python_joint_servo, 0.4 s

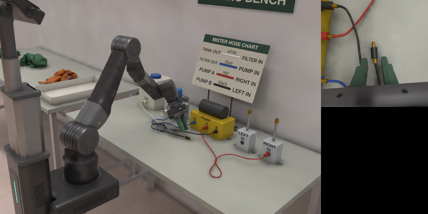R joints -11 48 82 -36 58 115, 630 -52 53, 7 -50 -86, -99 -15 0, 24. Torso joints 399. Base. Camera -524 -1097 774, 64 68 -36, 74 -67 3
arm.servo_j([-0.201, 0.831, 1.438, -0.636, 1.004, 2.009])
arm.gripper.move(0.024)
torso.move(0.399)
base.move(0.000, 0.000, 0.000)

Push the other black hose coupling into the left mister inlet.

arm.servo_j([-0.164, 0.879, 1.460, -0.677, 0.930, 2.030])
